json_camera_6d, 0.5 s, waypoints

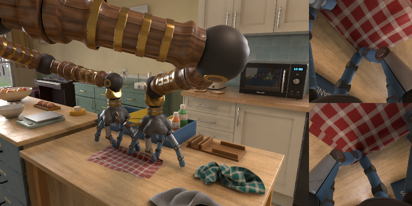R 2 215 897, 0 97 23, 47 -20 86, 0, tips 0 -9 179, 116 0 177, 0 9 178, -116 0 177. L -176 185 1028, 0 97 22, -47 20 -86, 0, tips 0 9 179, 116 0 177, 0 -8 180, -116 0 177. Base. Camera 437, 0 -97 -23
{"right": {"position": [0.002, 0.215, 0.897], "rotation": [-0.883, -0.103, 0.457, 0.469, -0.201, 0.860], "gripper": 0.000, "thumb": [0.000, -0.009, 0.179], "index": [0.116, 0.000, 0.177], "middle": [0.000, 0.009, 0.178], "ring": [-0.116, 0.000, 0.177]}, "left": {"position": [-0.176, 0.185, 1.028], "rotation": [0.883, 0.104, -0.457, -0.469, 0.198, -0.861], "gripper": 0.000, "thumb": [0.000, 0.009, 0.179], "index": [0.116, 0.000, 0.177], "middle": [0.000, -0.008, 0.180], "ring": [-0.116, 0.000, 0.177]}, "base": [0.000, 0.000, 0.000]}

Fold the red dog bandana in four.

{"right": {"position": [0.005, 0.216, 0.901], "rotation": [-0.884, -0.102, 0.457, 0.468, -0.204, 0.860], "gripper": 0.000, "thumb": [0.000, 0.018, 0.159], "index": [0.116, 0.000, 0.177], "middle": [0.000, -0.028, 0.149], "ring": [-0.116, 0.000, 0.177]}, "left": {"position": [-0.173, 0.186, 1.032], "rotation": [0.883, 0.102, -0.458, -0.469, 0.201, -0.860], "gripper": 0.000, "thumb": [0.000, -0.019, 0.160], "index": [0.116, 0.000, 0.177], "middle": [0.000, 0.031, 0.147], "ring": [-0.115, 0.000, 0.177]}, "base": [0.000, 0.000, 0.000]}
